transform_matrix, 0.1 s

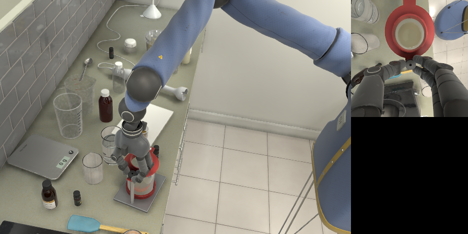R 762 122 1078, 0 1 -100, -96 27 1, 16, tips 0 -20 176, 15 18 178, -15 19 178. Base. Camera 559 892 2022, 8 -75 -66, -98 -18 8
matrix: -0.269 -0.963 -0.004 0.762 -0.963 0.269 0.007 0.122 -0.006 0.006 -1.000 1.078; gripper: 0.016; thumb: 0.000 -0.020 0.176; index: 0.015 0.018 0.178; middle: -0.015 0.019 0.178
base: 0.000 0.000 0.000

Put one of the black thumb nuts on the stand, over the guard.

matrix: -0.604 -0.797 -0.002 0.761 -0.797 0.604 0.009 0.121 -0.006 0.007 -1.000 1.076; gripper: 0.001; thumb: 0.000 -0.004 0.170; index: 0.015 0.009 0.175; middle: -0.015 0.007 0.173
